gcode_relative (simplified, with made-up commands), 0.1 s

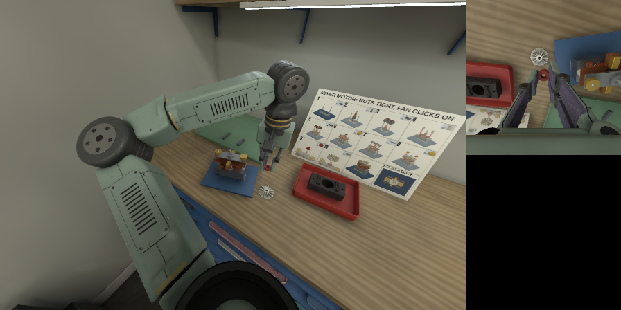R 585 -89 1002, 0 -1 -100, 37 93 -1, 17. Base. Head 3 42. Camera 240 4 1349, 74 4 -67, 5 -100 0

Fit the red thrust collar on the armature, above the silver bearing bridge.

G91 G1 X10.3 Y19.7 Z8.0 A0.0 B-0.2 C1.2 S9.4
